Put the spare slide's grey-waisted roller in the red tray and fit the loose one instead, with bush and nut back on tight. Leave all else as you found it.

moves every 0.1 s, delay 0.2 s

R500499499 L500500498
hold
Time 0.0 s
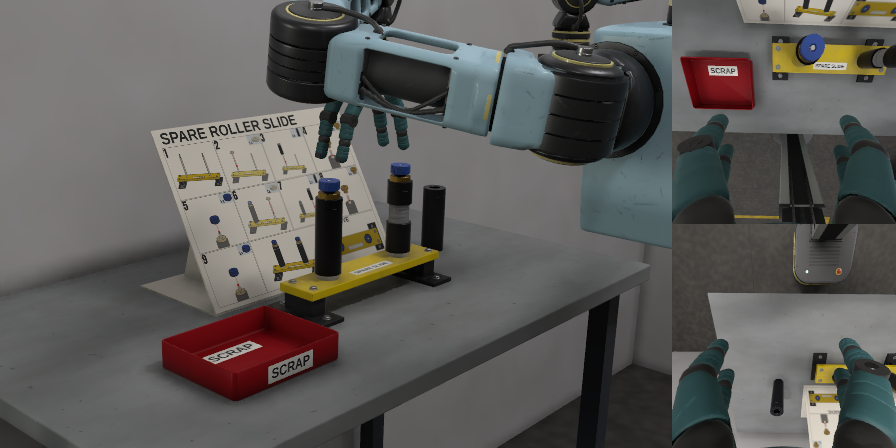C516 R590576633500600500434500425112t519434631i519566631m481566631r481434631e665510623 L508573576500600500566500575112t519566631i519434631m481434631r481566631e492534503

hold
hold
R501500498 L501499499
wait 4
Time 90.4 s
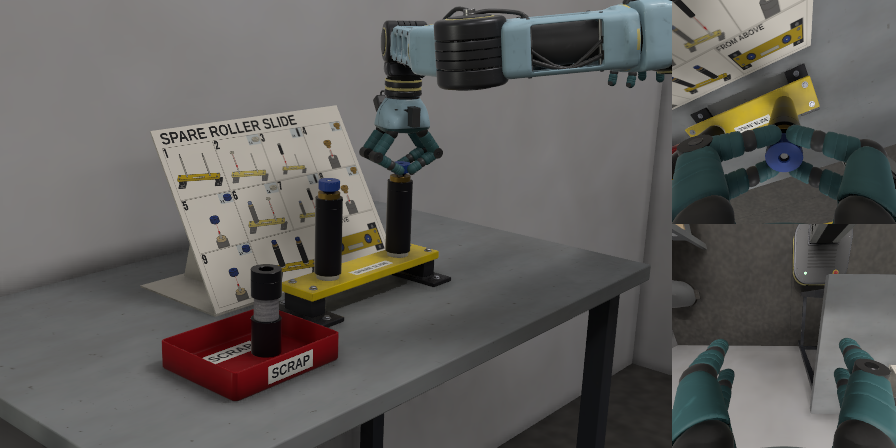C516 R643563714500600500434500425112t519434631i519566631m481566631r481434631e718497704 L525596631500600500598500519003t519509607i519490607m481489608r481512607e542538556

L501499498500578500500
L501499498500578500500
L501499498501566500500t500498498i500504497m500506495r500495496
L501499498500544500500t500503500i500499500m500501498r500500499
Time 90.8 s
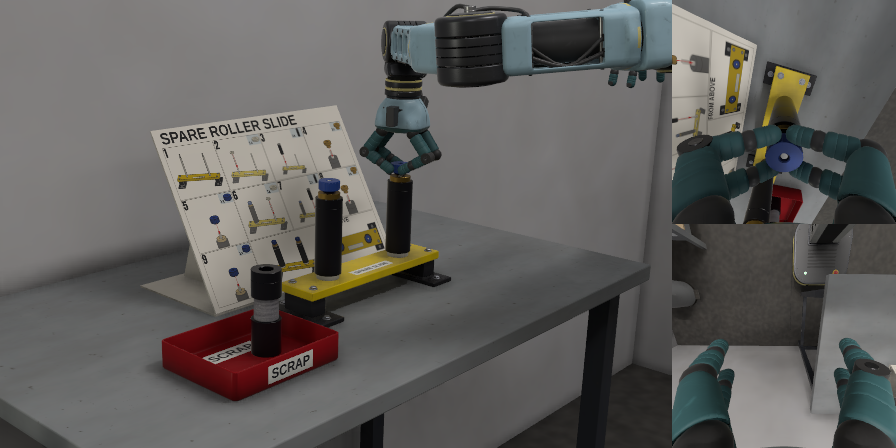C516 R643563714500600500434500425112t519434631i519566631m481566631r481434631e718496704 L525596631500600499583500444003t519509607i519490607m481489608r481512607e542537556

L501499499500523500500t500508502i500493502m500494501r500505501
Lt500509502i500492502m500493501r500507502
Lt500508502i500492502m500493501r500507502
L501499499t500504501
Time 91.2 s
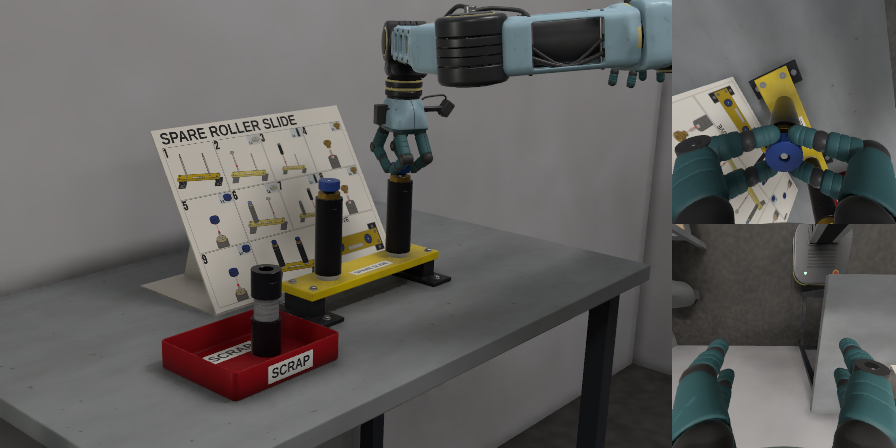C516 R643563714500600500434500425112t519434631i519566631m481566631r481434631e718496704 L525596631500600500537500407008t519512607i519488607m481487608r481513608e542537556

Lt500501500i500498500m500498500r500502500
hold
L500499499500496500500
L500499499501475500500
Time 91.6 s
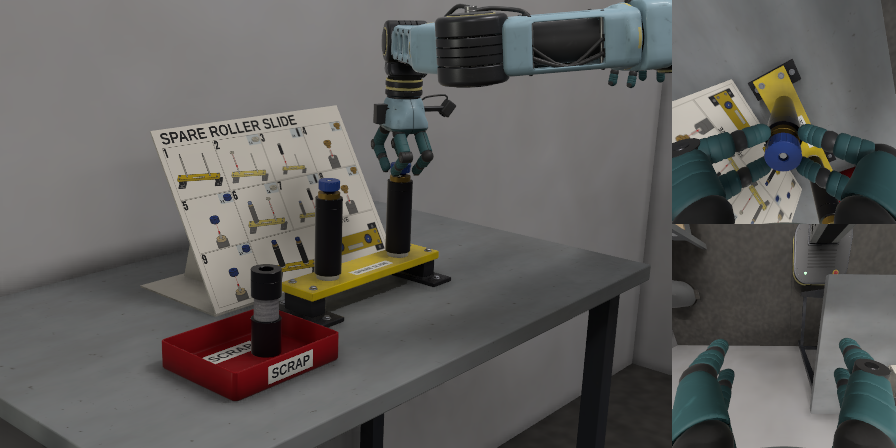C516 R643563714500600500434500425112t519434631i519566631m481566631r481434631e718496704 L525596631500600500535500406023t519520609i519481609m481480609r481520609e542537556

L501500499501451500500e500499499
L501500499500432500500
L501499499500425500500
L501499499500422500500
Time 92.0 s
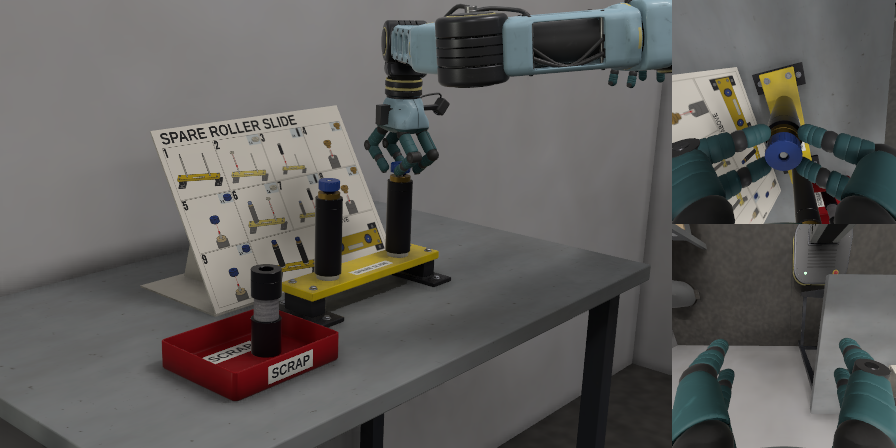C516 R643563714500600500434500425112t519434631i519566631m481566631r481434631e718497704 L525596631500600500571500429022t519519609i519481609m481481609r481519609e542537556

L501499499500422500500
L501500499501422500500
L501500499501422500500e500500500
L500500499500422500500
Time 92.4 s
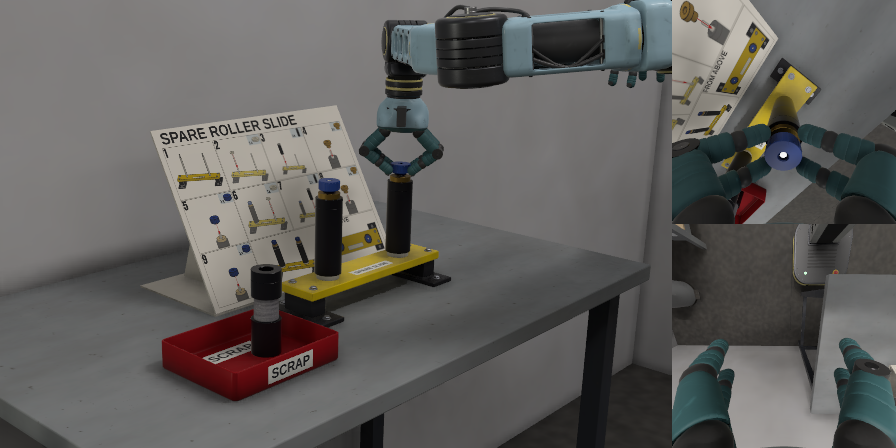C516 R643563714500600500434500425112t519434631i519566631m481566631r481434631e718497704 L525596631500600500599500511022t519519609i519481609m481481609r481519609e542538556

L500499499500421500500
L501499499500421500500
L501499499500422500500
L501499499500422500500
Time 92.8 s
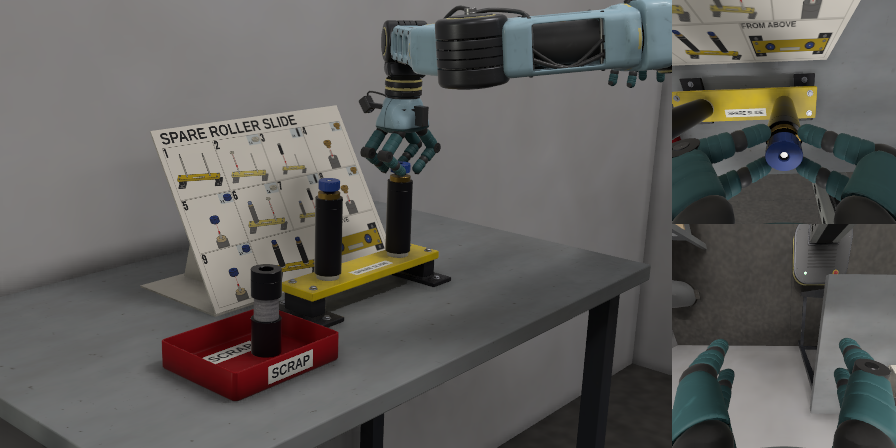C516 R643563714500600500434500425112t519434631i519566631m481566631r481434631e718496704 L525596631500600500553500585022t519519609i519481609m481481609r481519609e542538556

L501499499500422500500e500501501
L501500499500422500500
L501500499500422500500
L501500499500422500500
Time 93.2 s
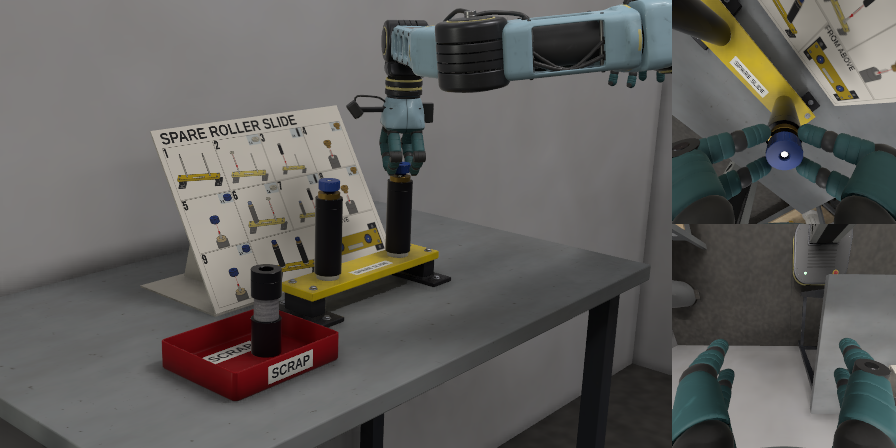C516 R643563714500600500434500425112t519434631i519566631m481566631r481434631e718496704 L525596631500600500478500598022t519519609i519481609m481481609r481519609e542539556

L501499499500421500500
L501499499500421500500e500499500
L501499499500422500500
L500499499500422500500
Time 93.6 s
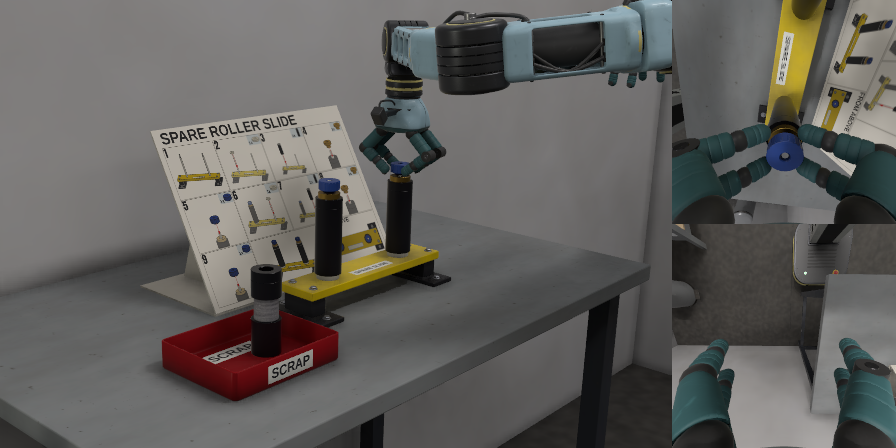C516 R643563714500600500434500425112t519434631i519566631m481566631r481434631e718496704 L525596631500600500406500533022t519519609i519481609m481481609r481519609e542539556

L500499500501426500500t500495500i500505500m500505500r500495500
L500499500501444500500
L501500499500467500500t500495500m500505500r500495500
L501500499500486500500t500495500i500505500m500505500r500495500
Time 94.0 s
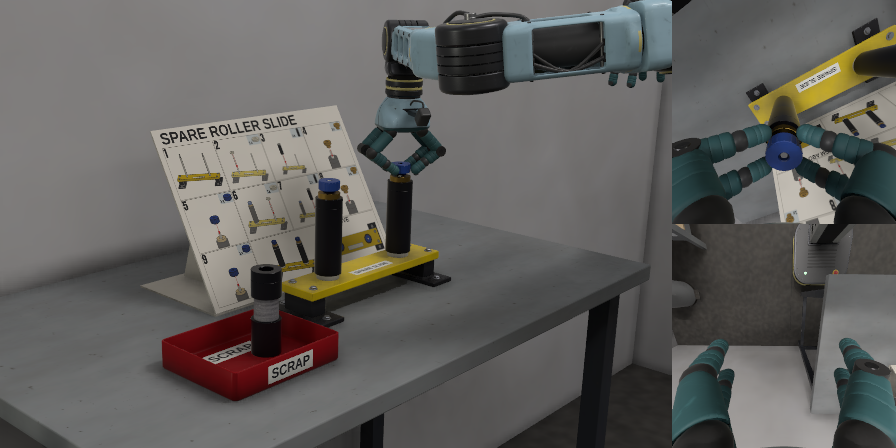C516 R643563714500600500434500425112t519434631i519566631m481566631r481434631e718497704 L525596631500600500409500459018t519517609i519483609m481482609r481518609e542539556

Lt500495500i500505500m500505500r500495500
Lt500499499i500501499m500502499r500498499
Lt500499498i500503498m500503497r500497497
Lt500498497i500505496m500505495r500495495
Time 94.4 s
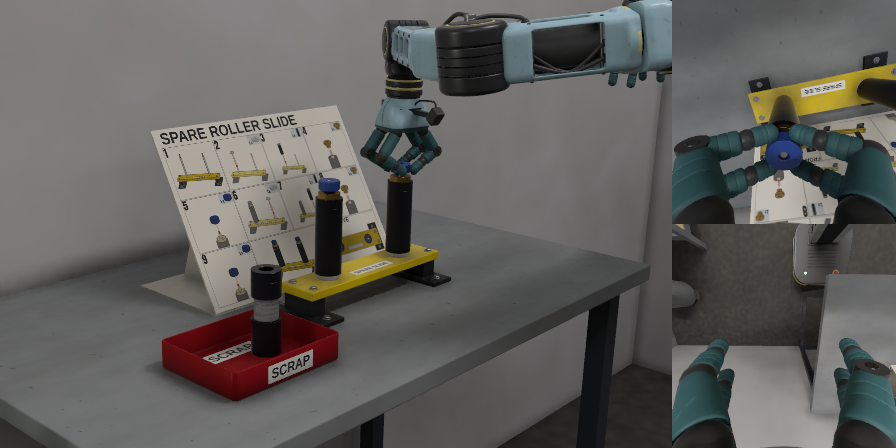C516 R643563714500600500434500425112t519434631i519566631m481566631r481434631e718496704 L525596631500600500419500442008t519512609i519488609m481488609r481513609e542540556

hold
L501499499500513500500t500497498i500505497m500506497r500494497
L501498499500537500500t500497499m500505498r500495498
L501498499500559500500t500497499
L501499499500572500500t500496499i500506497m500505497r500494497
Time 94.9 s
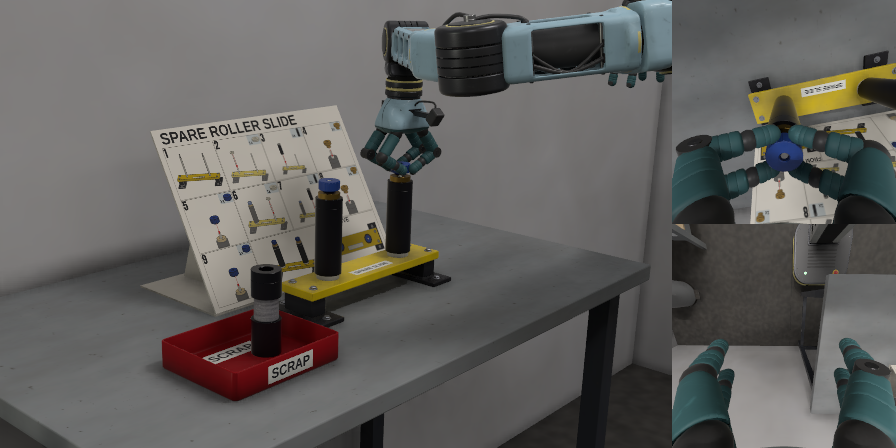C516 R643563714500600500434500425112t519434631i519566631m481566631r481434631e718497704 L525596631500600500417500444006t519511607i519489607m481489607r481511607e542540556

L501499499500577500500t500496498i500506496m500506496r500493496
L501499499500579501500t500496497i500507495m500507495r500492495e499494502
L501499499500579501500
L501499499500578501500r500493495
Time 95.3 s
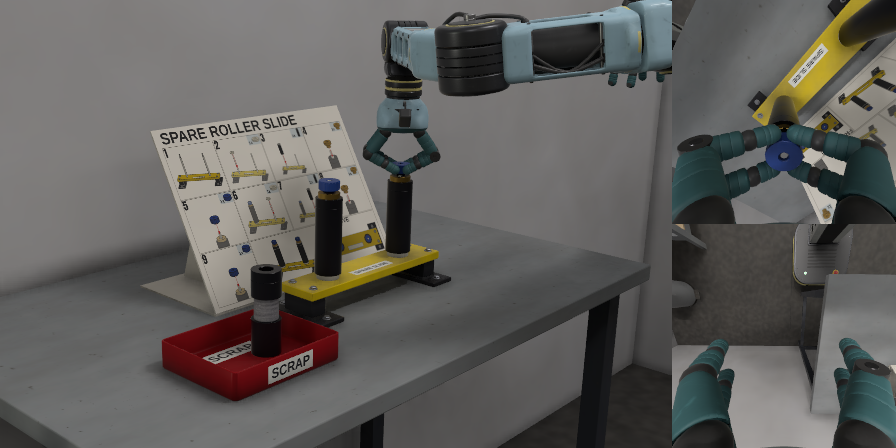C516 R643563714500600500434500425112t519434631i519566631m481566631r481434631e718497704 L525596631500600500403500525004t519510608i519490608m481490608r481510608e542539556

L501499499500578500500
L501499499500578500500
L501499499500579500500
L501499499500579501500
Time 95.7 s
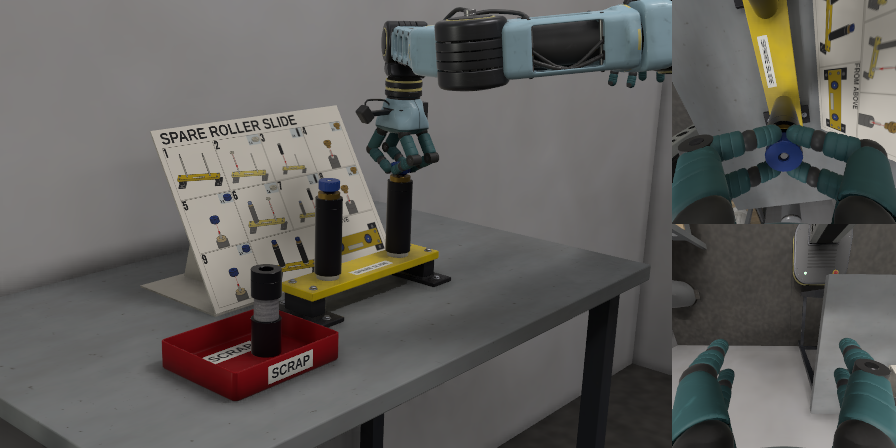C516 R643563714500600500434500425112t519434631i519566631m481566631r481434631e718497704 L525597631500600500459500591003t519510607i519490607m481490607r481510607e542538556

L501499499500579501500
L501499499500578501500
L501499499500578500500
L501499499500578500500
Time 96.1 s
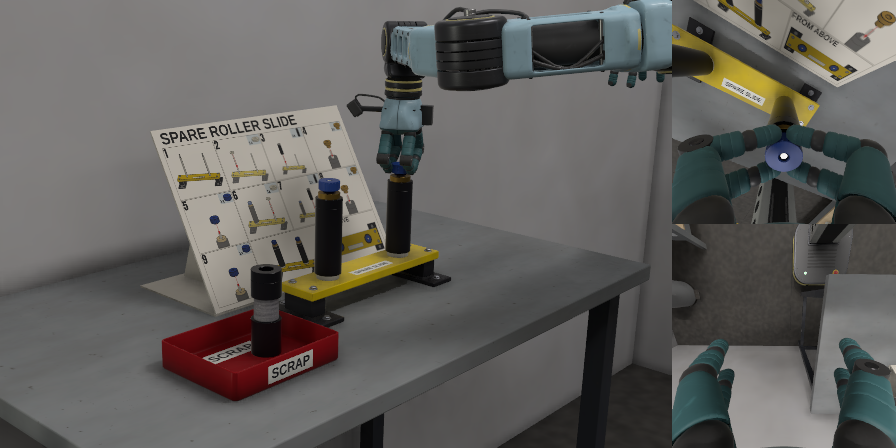C516 R643563714500600500434500425112t519434631i519566631m481566631r481434631e718497704 L525597631500600500536500593003t519510607i519490607m481490607r481510607e542538556

L501499499500578500500e500497500
L501499499500579500500
L501499499500579500500
L501499499500579500500
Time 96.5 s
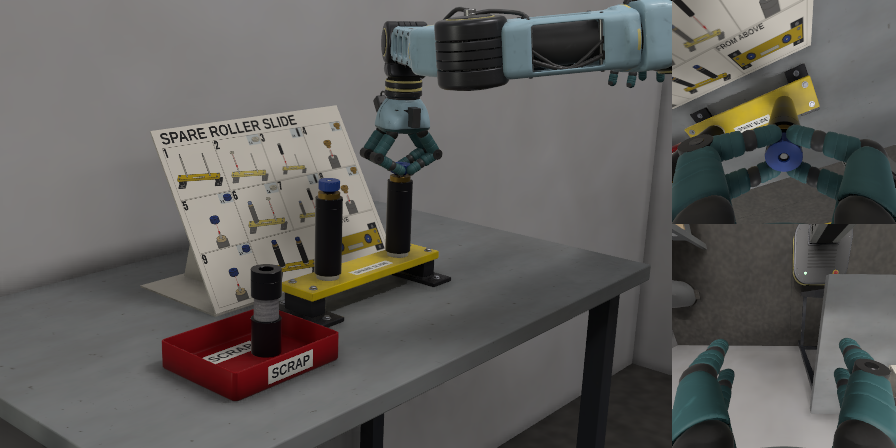C516 R643563714500600500434500425112t519434631i519566631m481566631r481434631e718496704 L525597631500600500595500530003t519510607i519490607m481490607r481510607e542538556

L501499499500578500500
L501499499500578500500
L501499499500566500500t500498498i500505496m500505496r500495496
L501499499500544500500t500502500i500500499m500500499r500500499
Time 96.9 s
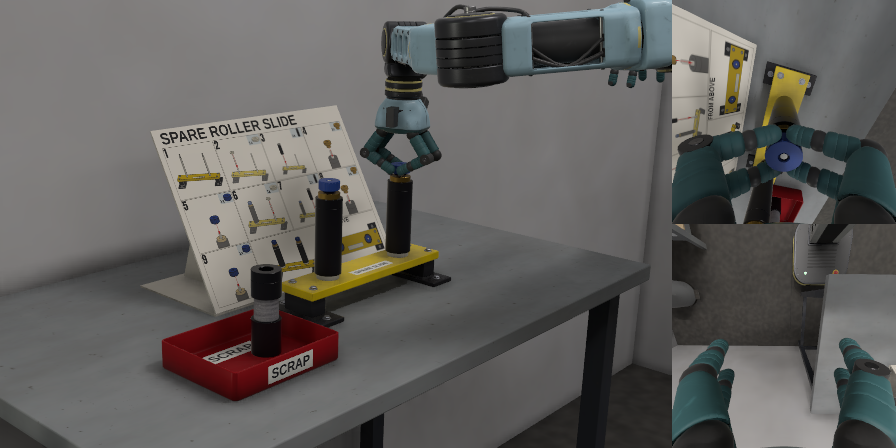C516 R643563714500600500434500425112t519434631i519566631m481566631r481434631e718496704 L525597631500600500583500444003t519510607i519490607m481490607r481510607e542537556

L501499499500523500500t500507501i500493501m500493501r500507501
Lt500509502i500491502m500491502r500509502
Lt500508502i500491502m500491502r500509502
Lm500493501r500506501
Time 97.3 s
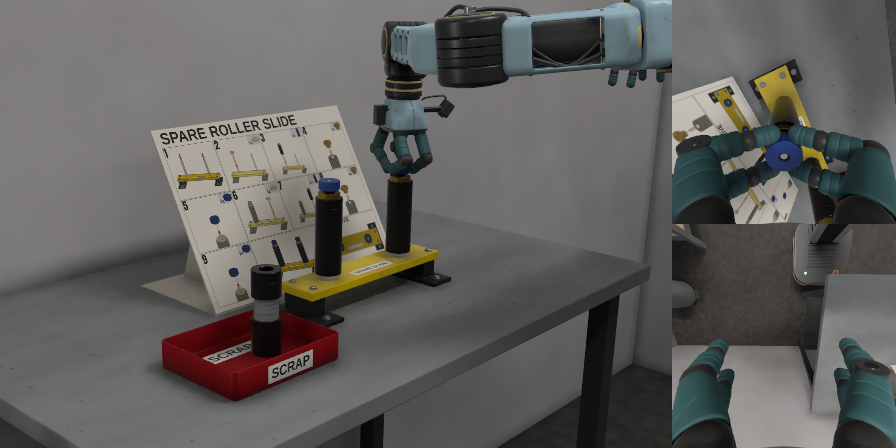C516 R643563714500600500434500425112t519434631i519566631m481566631r481434631e718496704 L525597631500600500537500407008t519512608i519488608m481489608r481512608e542537556

Lt500501500i500498500m500498500r500502500
hold
L501499499500496500500i500501500
L501499499501475500500e500498499
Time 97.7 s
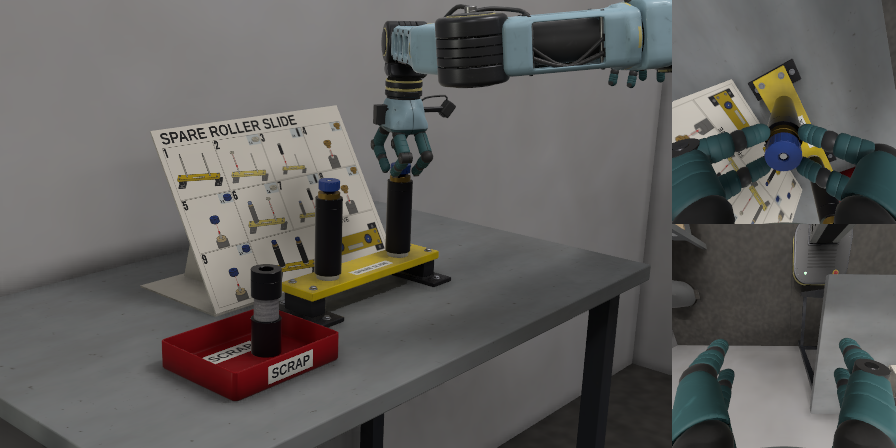C516 R643563714500600500434500425112t519434631i519566631m481566631r481434631e718496704 L525597631500600500534500406023t519520609i519480609m481480609r481520609e542537556

L501499499501451500500
L501499499500433500500
L501500499500426500500
L501500499500423500500
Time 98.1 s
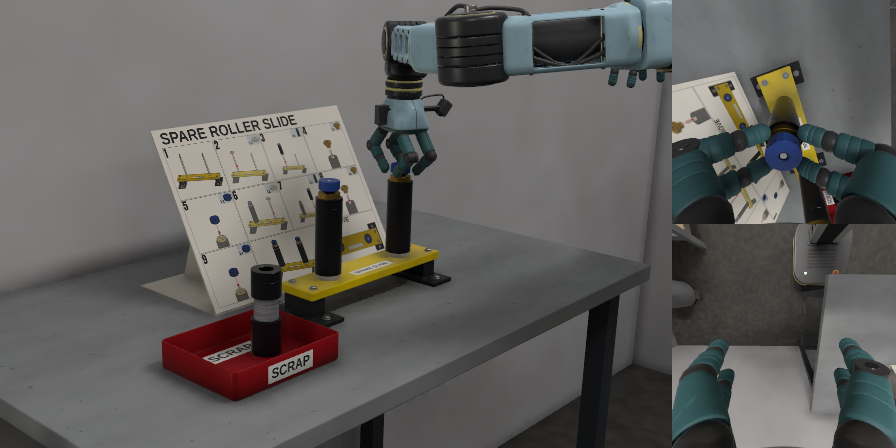C516 R643563714500600500434500425112t519434631i519566631m481566631r481434631e718496704 L525596631500600500563500422022t519519609i519481609m481480609r481520609e542537556

L500500499501423500500
L500499499501422500500e500500499
L501499499500423500500
L501499499500423500500
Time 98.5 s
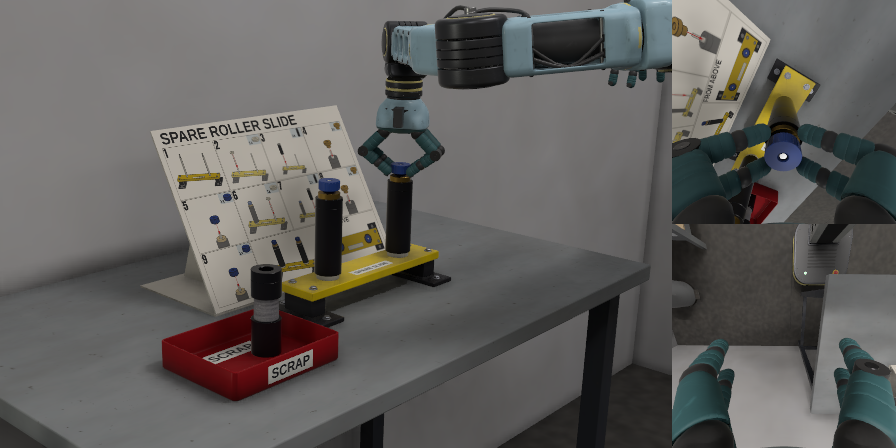C516 R643563714500600500434500425112t519434631i519566631m481566631r481434631e718496704 L525597631500600500599500487022t519519609i519481609m481481609r481520609e542538556

L501499499500423500500
L501500499500422500500
L501500499500422500500
L501499499500422500500e500499500
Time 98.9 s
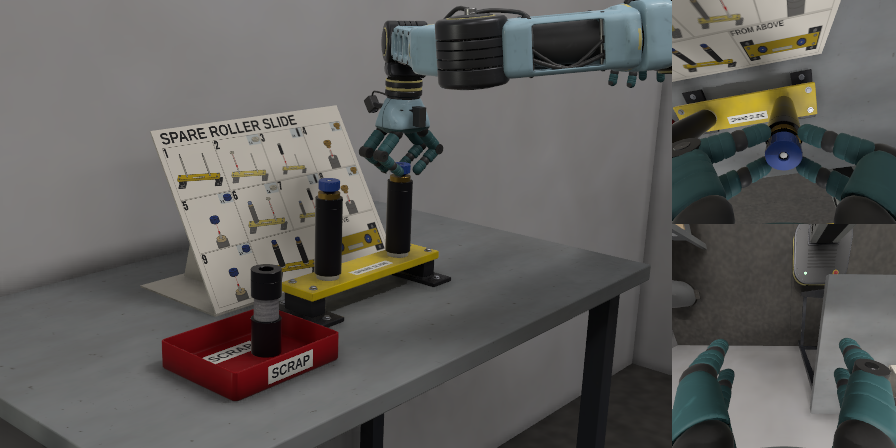C516 R643563714500600500434500425112t519434631i519566631m481566631r481434631e718496704 L525596631500600500573500569022t519519609i519481609m481481609r481520609e542538556

L501499499500423500500
L501499499500423500500
L501499499500423500500
L500500499500422500500
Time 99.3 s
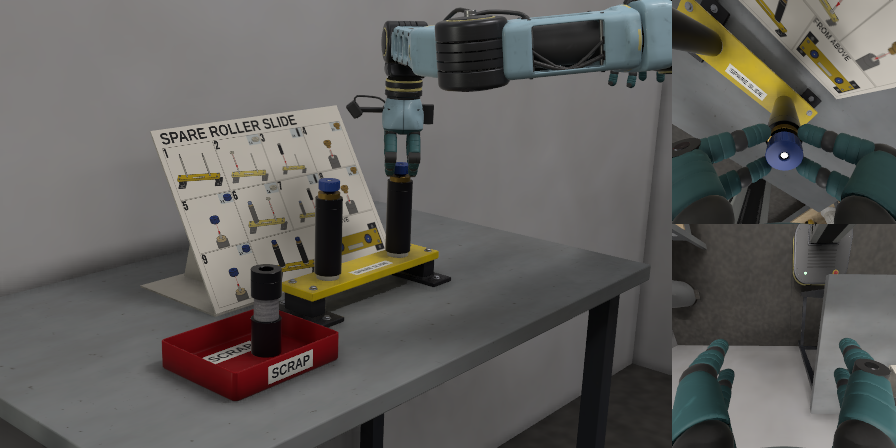C516 R643563714500600500434500425112t519434631i519566631m481566631r481434631e718497704 L525597631500600500492500600022t519519609i519481609m481481609r481520609e542538556

L500500499500422500500
L501500499500422500500
L501499499500423500500e500500501
L501499500501423500500
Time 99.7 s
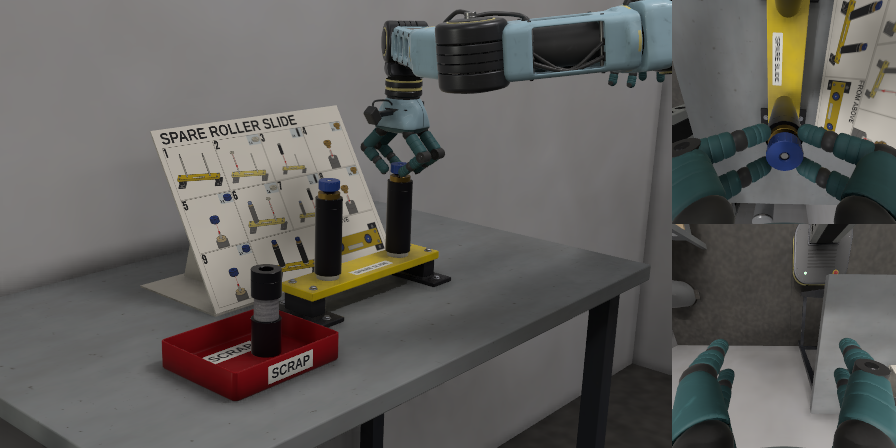C516 R643563714500600500434500425112t519434631i519566631m481566631r481434631e718497704 L525597631500600500418500557022t519519609i519481609m481481609r481520609e542539556

L501499499501423500500
L501499499500423500500
L501499499500423499500
L501500499500422499500
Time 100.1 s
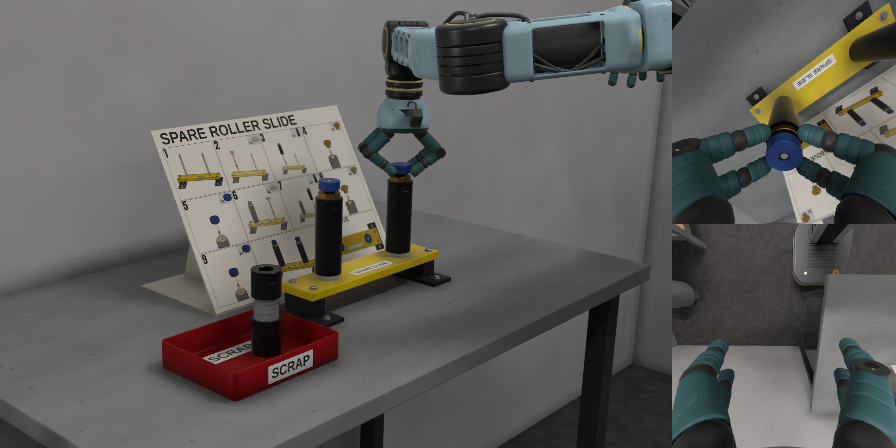C516 R643563714500600500434500425112t519434631i519566631m481566631r481434631e718496704 L525596631500600500404500472022t519519609i519481609m481481609r481520609e542539556

L500500499500426500500t500495500i500505500m500505500r500495500
L500500499500445500500e500499500
L500500499500468500500t500495500i500505500m500505500r500495500
L501499499501486500500t500495500i500505500m500505500r500495500
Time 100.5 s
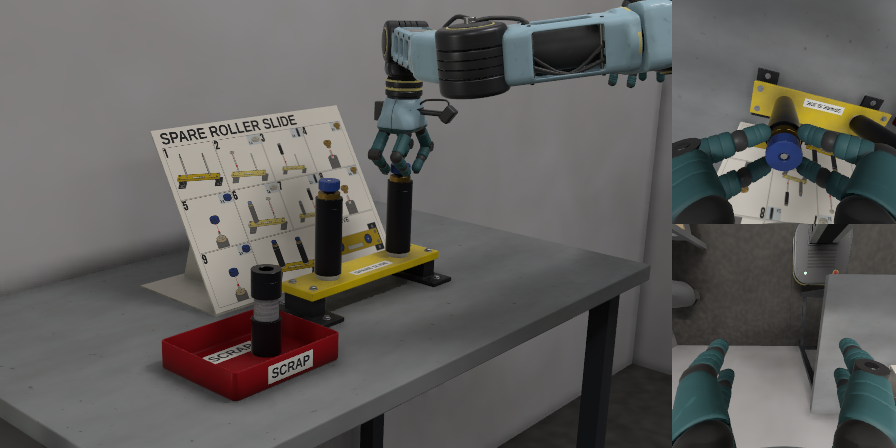C516 R643563714500600500434500425112t519434631i519566631m481566631r481434631e718496704 L525596631500600500461500408020t519518609i519482609m481481609r481519609e542541556

Lt500495500i500505500m500505500r500495500
L501499499t500499499i500502498m500502498r500498498
L501499499500500500500t500498497i500505496m500505496r500495496
Lt500496495i500508493m500508493r500492493
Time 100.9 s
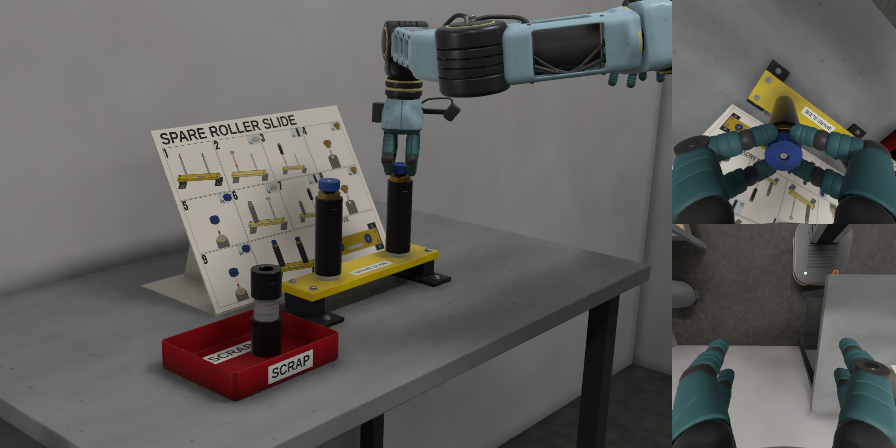C516 R643563714500600500434500425112t519434631i519566631m481566631r481434631e718496704 L525596631500600500489500401008t519512609i519487610m481487609r481513609e542540556

L501499499m500508494
L501499499500513500500t500495498i500508495m500508495r500492495
L501498499500535500500t500497499i500505497m500506497r500495497
L501498499500556500500t500498500i500504498m500504498r500496498
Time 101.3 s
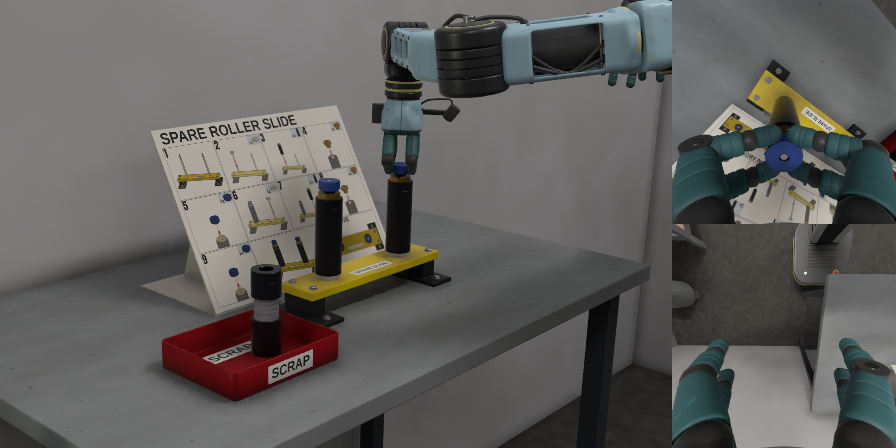C516 R643563714500600500434500425112t519434631i519566631m481566631r481434631e718497704 L525597631500600500486500401003t519510607i519490607m481490607r481510607e542540556

L501498499500568501500t500497499i500506497m500505497r500495497
L501499499500572501500i500507496m500506496r500493496
L501499499500573501500t500496497i500508495m500507495
L501499499500573500500t500496497m500508495r500492495
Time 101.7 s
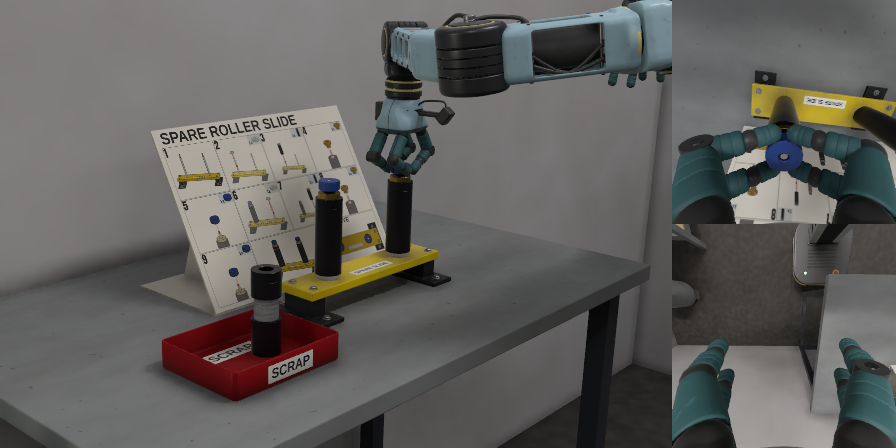C516 R643563714500600500434500425112t519434631i519566631m481566631r481434631e718497704 L525597631500600500434500425003t519510608i519490608m481490608r481511608e542540556

L501499499500573500500t500495497
L501499499500573500500
L501499499500574501500e499494502
L501499499500574501500t500497498m500506496r500493496
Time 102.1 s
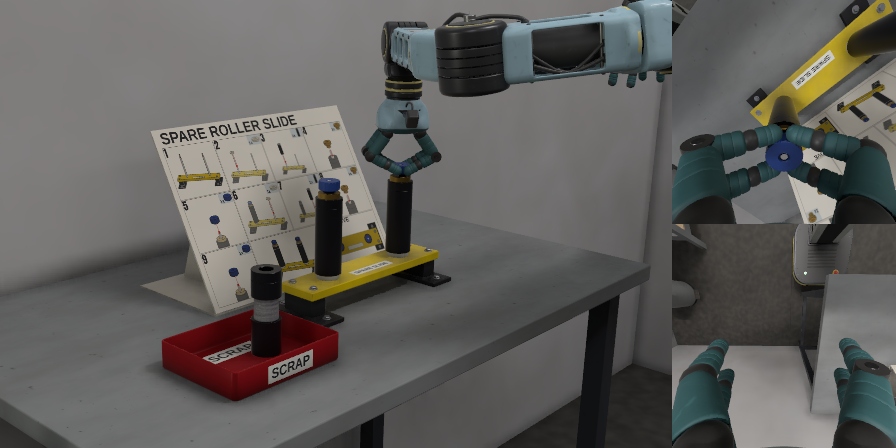C516 R643563714500600500434500425112t519434631i519566631m481566631r481434631e718497704 L525597631500600500400500499002t519509607i519491608m481490608r481510608e542540556

L501499499500574501500i500506496r500494496
L501499499500573500500m500505497r500494497
L501499499500573500500t500497499
L501499499500573500500
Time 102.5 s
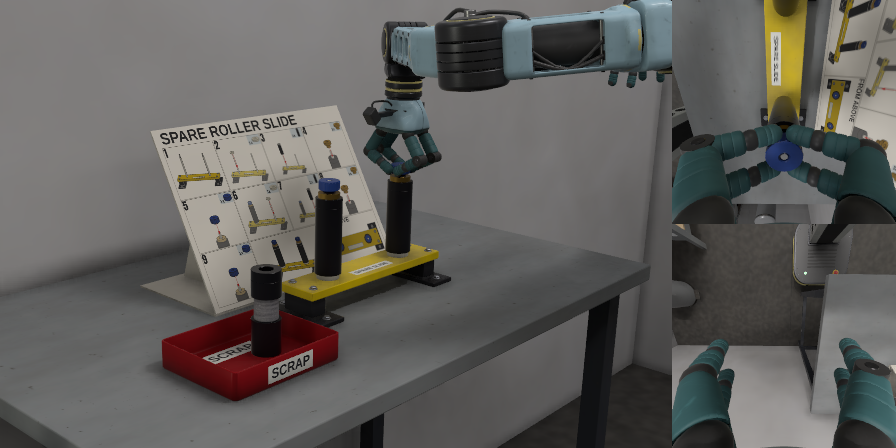C516 R643563714500600500434500425112t519434631i519566631m481566631r481434631e718497704 L525597631500600500433500574002t519509607i519491608m481490608r481510608e542538556

L501499499500573501500i500505497
L501499499500574501500t500497498r500495497
L501499499500574501500m500504497
L501499499500574500500t500498498i500504497r500496497
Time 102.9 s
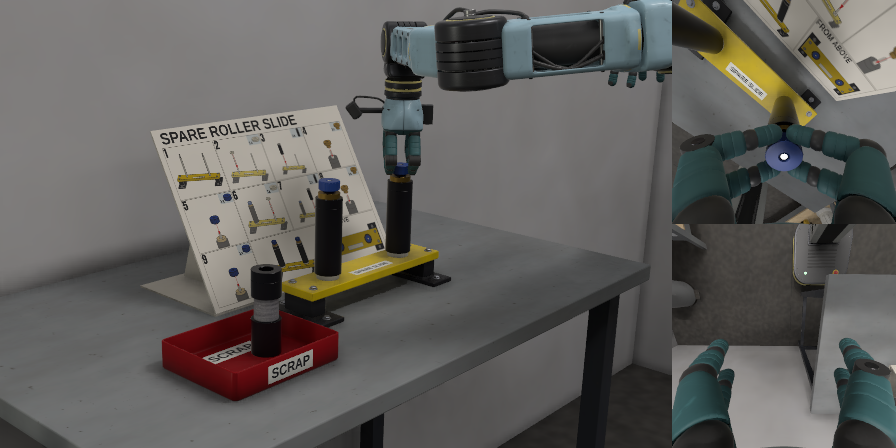C516 R643563714500600500434500425112t519434631i519566631m481566631r481434631e718497704 L525597631500600500510500599003t519510608i519490608m481490608r481510608e542538556

L501500499500573500500t500498499m500504498
L501500499500573500500m500504498r500496498
L501500499500573500500m500504497r500495497e500497500
L501500499500561500500i500505497
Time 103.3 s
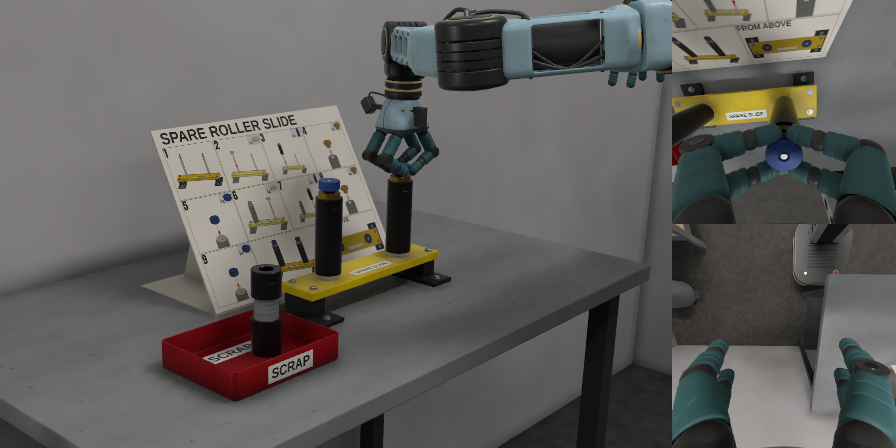C516 R643563714500600500434500425112t519434631i519566631m481566631r481434631e718497704 L525597631500600500581500558003t519510608i519490609m481490608r481510608e542538556

L501500499500539500500
Li500504497m500503498r500496498
Lm500503498
hold
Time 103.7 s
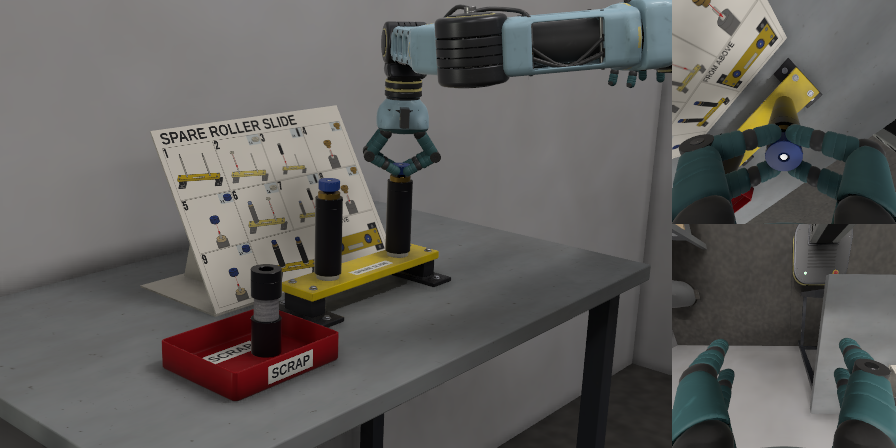C516 R643563714500600500434500425112t519434631i519566631m481566631r481434631e718496704 L525597631500600500600500498003t519509608i519490609m481490608r481511608e542537556

hold
L501499499500512500500
L501499499500522500500t500499500i500504498r500497498
L501499499500521500500m500502499
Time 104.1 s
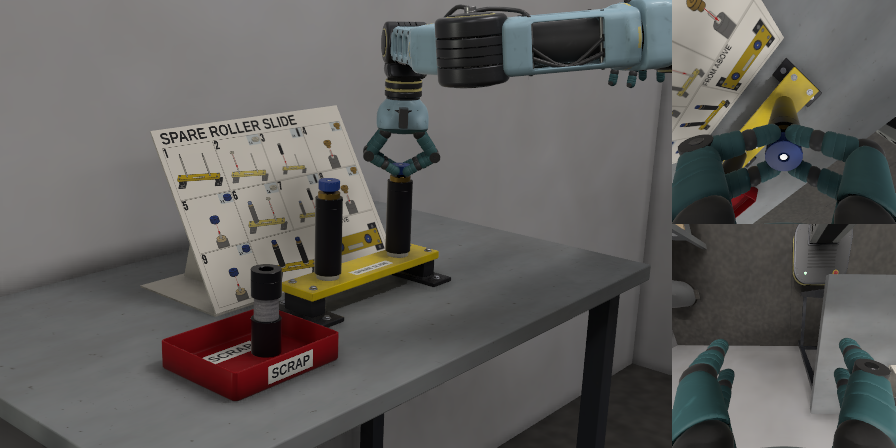C516 R643563714500600500434500425112t519434631i519566631m481566631r481434631e718496704 L525597631500600500600500497003t519509608i519489609m481490608r481511609e542537556

hold
Li500504498
Lt500501500i500503498m500501499r500497498
hold
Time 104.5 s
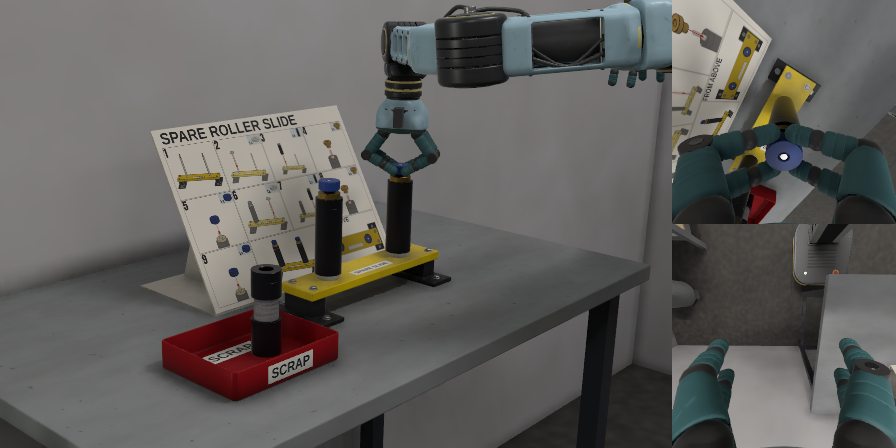C516 R643563714500600500434500425112t519434631i519566631m481566631r481434631e718496704 L525597631500600500597500478003t519509608i519489609m481491608r481511609e542537556

Lr500498499
L501500499501508501500r500497498
L501499499501519501500t500499499i500505497m500502498r500496497
L501499499500523500500r500495497
L501499499500517500500m500503498
L501499499500509500500
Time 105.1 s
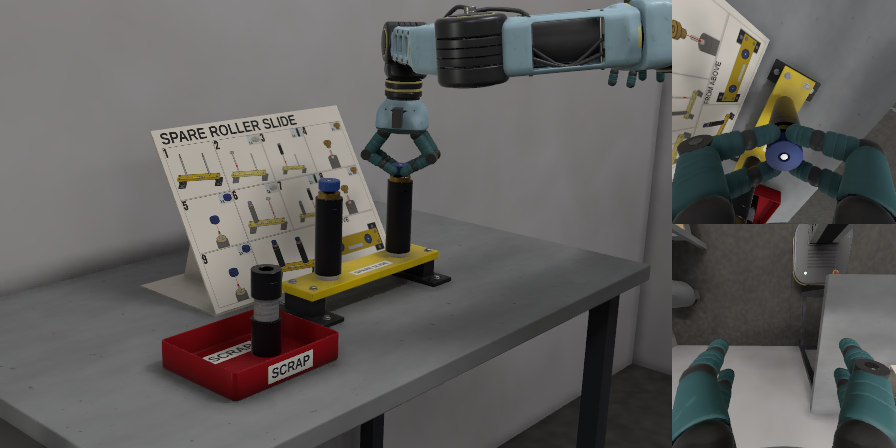C516 R643563714500600500434500425112t519434631i519566631m481566631r481434631e718496704 L525597631500600500596500471004t519509608i519489609m481491608r481511609e542537556

hold
hold
Lm500500499r500496498
Li500504498
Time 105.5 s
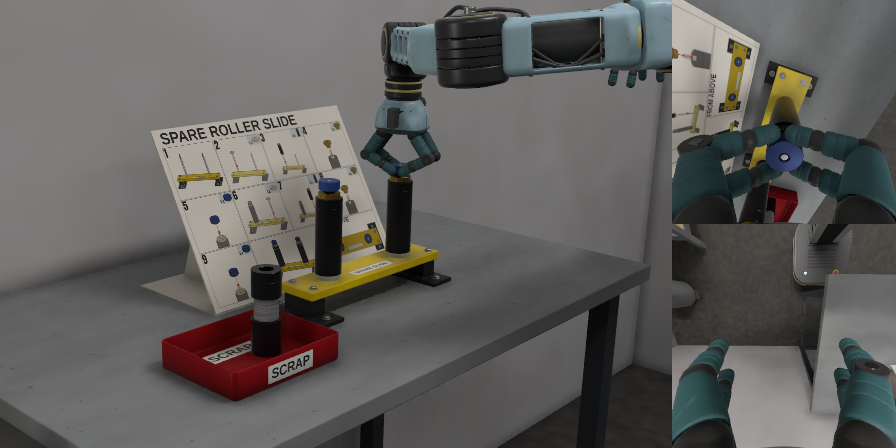C516 R643563714500600500434500425112t519434631i519566631m481566631r481434631e718496704 L524597631500600500591500458003t519508607i519489609m481492607r481511609e542537556

hold
L502498498m500501500
hold
Li500505498
hold
Li500504498
Lt500500501
Lm500499500r500496499
L501498498500503500500r500497499
L501498498500507500500i500503499
L501498498500512500500t500501500m500499500r500497499
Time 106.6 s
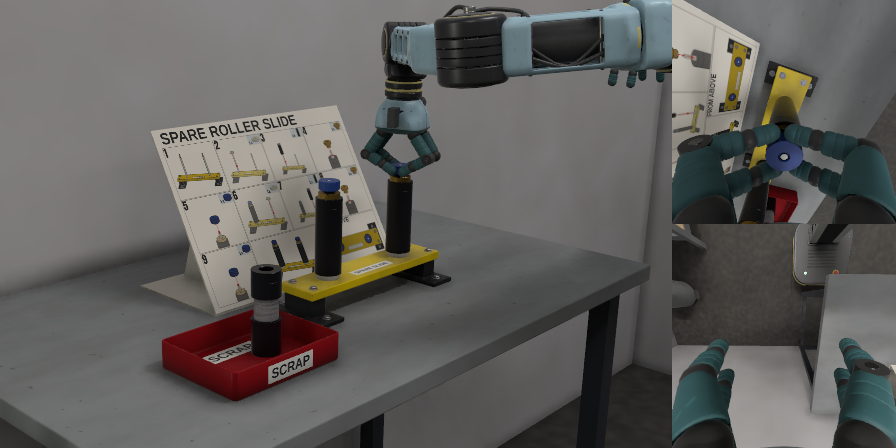C516 R643563714500600500434500425112t519434631i519566631m481566631r481434631e718496704 L525597631500600500591500458003t519508608i519489609m481492608r481512609e542537556

L501498498500511500500i500503499
Lm500499501
Lt500501501r500497499
hold
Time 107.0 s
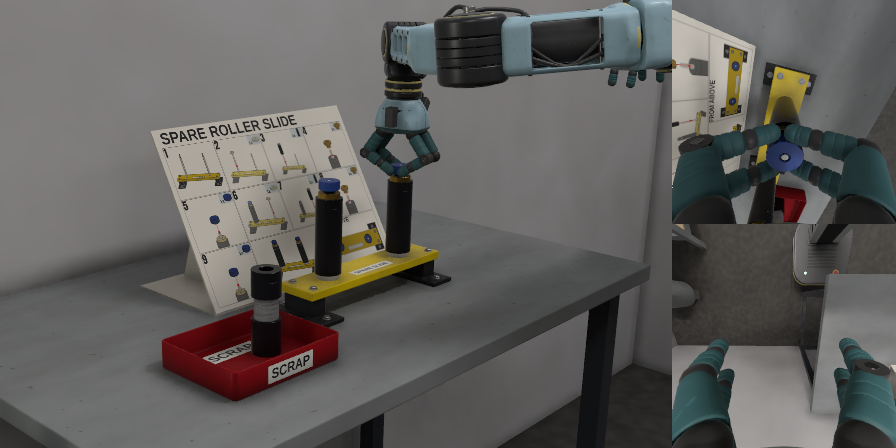C516 R643563714500600500434500425112t519434631i519566631m481566631r481434631e718496704 L524597631500600500587500450002t519508608i519489609m481490608r481512610e542537556

hold
L501499498501508500500
L501499498501514500500
L501499497501513500500
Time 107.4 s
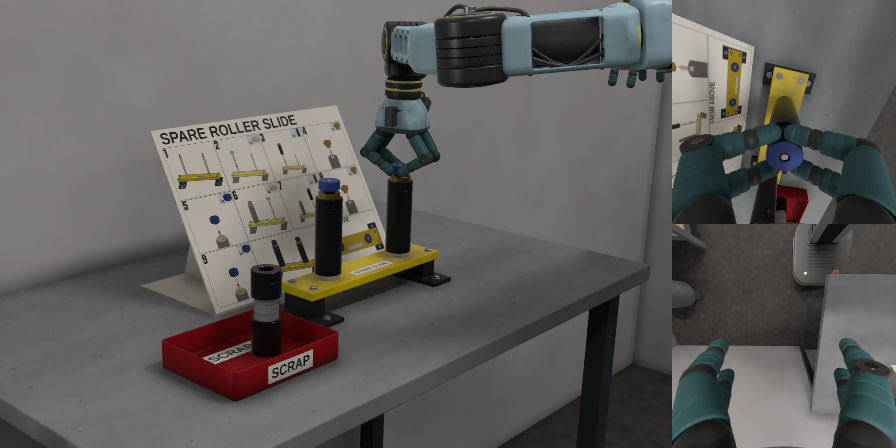C516 R643563714500600500434500425112t519434631i519566631m481566631r481434631e718496704 L525597631500600499585500448001t519508608i519490609m481490609r481513610e542537556

hold
L501499498r500498499
hold
L501499498500501500500r500498499
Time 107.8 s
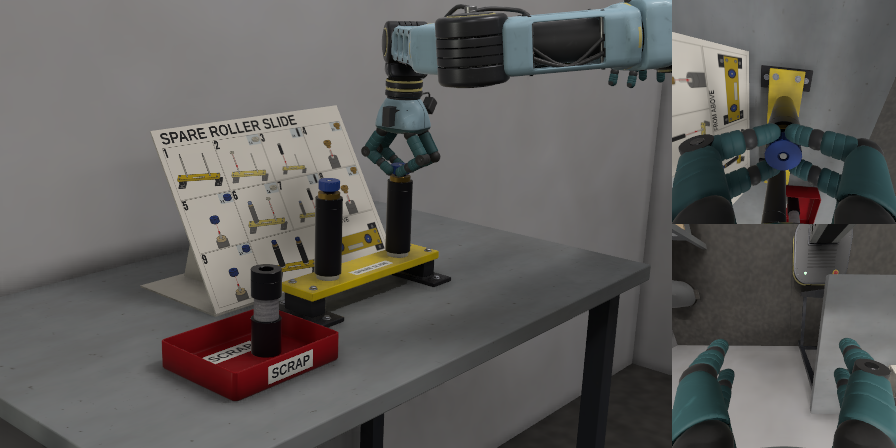C516 R643563714500600500434500425112t519434631i519566631m481566631r481434631e718496704 L525597631500600500579500439003t519509609i519489610m481490609r481511610e542537556

hold
Lt500498498i500506496m500504497r500494496
Lt500495496i500511492m500509493r500489492
Lt500492493i500516488m500514489r500485488
Lt500491493i500516487m500514488r500485487
L501498498500503500500m500513489r500486488
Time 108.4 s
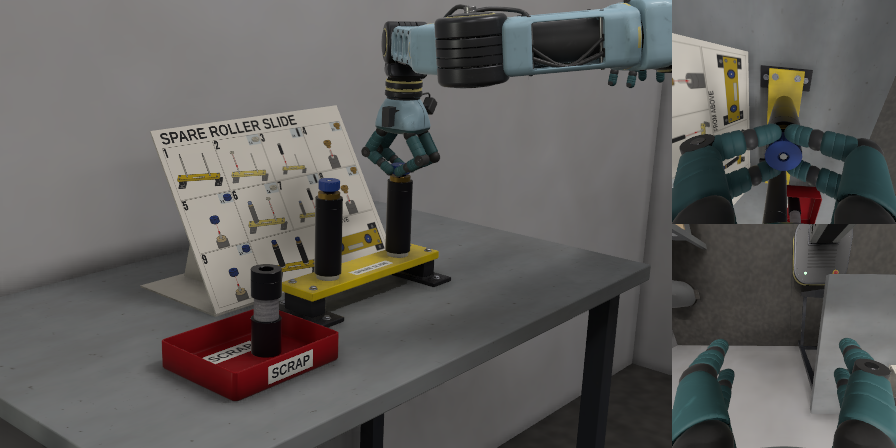C516 R643563714500600500434500425112t519434631i519566631m481566631r481434631e718496704 L525597631500600500579500438001t519508608i519490609m481491608r481509609e542537556

L501498498500508500500t500492494
L501498498500510500500
hold
L501498498500505500500
